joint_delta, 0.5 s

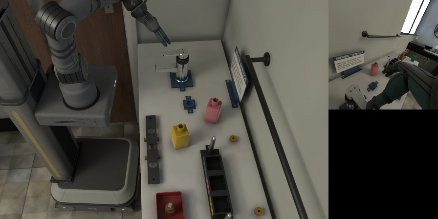R joints -102 -21 -46 123 -63 81 149, 386 151 286, 45 21 -87, 42 -91 0, 75, tips 13 -4 105, 18 83 106, 3 83 106. Torso joints 487. Base. Camera 428 -743 1007, -2 60 -80, 100 4 0

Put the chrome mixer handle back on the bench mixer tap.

done
